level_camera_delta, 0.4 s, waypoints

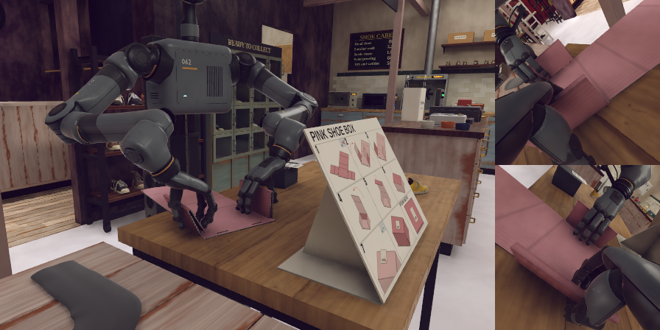R -128 291 748, 2 100 1, 83 -3 56, 30, tips 17 23 123, 25 65 125, 6 74 124, -14 64 121. L 35 299 913, 1 100 1, 82 -2 57, 96, tips 17 13 122, 29 -107 123, 6 -107 125, -18 -107 121. Base. Camera 1119, 0 20 98, 100 -1 0

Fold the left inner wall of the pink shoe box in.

R500501499503500497470t504534488i499486494m500490497r500498499 L501507500503500498500t500500500i500500500m500498501r500500500 B500500500
